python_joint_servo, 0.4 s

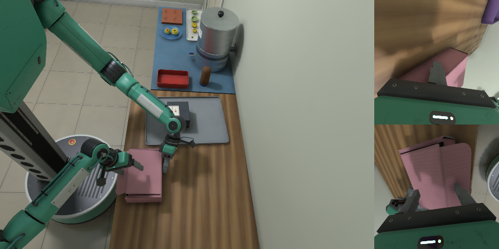R joints 27 41 -64 120 18 -77 -32, 484 -150 110, 47 9 -88, -86 -15 -48, 84. L joints 36 0 -40 54 69 -68 13, 617 -104 51, -10 -73 -67, -8 -67 74, 0. Torso joints 763. Base. Camera 673 -495 1043, 1 55 -84, 99 12 9
right.servo_j([0.474, 0.721, -1.110, 2.094, 0.315, -1.342, -0.554])
right.gripper.move(0.084)
left.servo_j([0.634, -0.006, -0.695, 0.945, 1.198, -1.193, 0.221])
left.gripper.move(0.000)
torso.move(0.763)
base.move(0.000, 0.000, 0.000)

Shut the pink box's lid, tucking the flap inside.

right.servo_j([0.527, 0.705, -1.088, 2.093, 0.409, -1.408, -0.584])
